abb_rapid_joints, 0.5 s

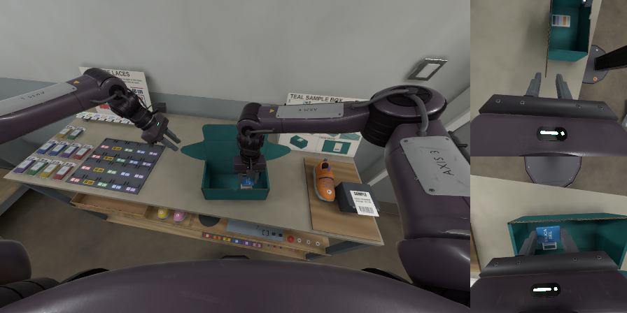R joints 95 18 -110 92 -74 12 162, 441 -51 993, -14 0 -99, -4 100 0, 48. L joints 102 53 -109 82 -65 33 -145, 554 237 1083, 0 -49 -87, -100 0 0, 30. Torso joints 846. Base. Head 0 52. Camera 132 2 1549, 61 0 -79, 0 -100 0
T_ROB_R: MoveAbsJ [95.2,17.8,-110.0,92.0,-73.9,11.9,161.6], vmax, fine, tool0;
T_ROB_R: g_MoveTo 47.6;
T_ROB_L: MoveAbsJ [101.6,52.6,-109.1,82.0,-64.6,33.3,-145.2], vmax, fine, tool0;
T_ROB_L: g_MoveTo 29.9;
Set_torso [845.5];
Set_base [0.0,0.0,0.0];
Set_head [-0.1,52.0];

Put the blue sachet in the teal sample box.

T_ROB_R: MoveAbsJ [90.2,15.9,-113.6,87.8,-69.1,8.3,160.5], vmax, fine, tool0;
T_ROB_R: g_MoveTo 45.9;
T_ROB_L: MoveAbsJ [101.7,52.5,-109.1,81.9,-64.7,33.4,-145.3], vmax, fine, tool0;
Set_torso [844.4];
